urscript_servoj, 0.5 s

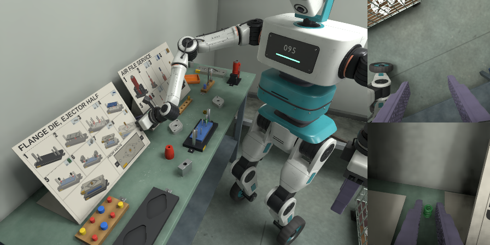R joints 82 27 -121 69 -143 81 125, 640 -408 26, 44 -74 -50, -86 -51 0, 23. L joints 76 76 -63 109 91 -104 -45, 400 398 178, 0 0 -100, 98 22 0, 67. Torso joints 353. Base. Camera 950 488 706, -46 -66 -59, -82 58 -1
servoj([1.4261, 0.4733, -2.1090, 1.2035, -2.5000, 1.4218, 2.1893]) # right
rq_move(208) # right
servoj([1.3335, 1.3212, -1.1032, 1.8959, 1.5927, -1.8153, -0.7852]) # left
rq_move(122) # left
set_torso([0.353])
set_base([0.000, 0.000, 0.0000])

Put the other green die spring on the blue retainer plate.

rq_move(228) # right
set_base([0.000, 0.000, 0.0004])
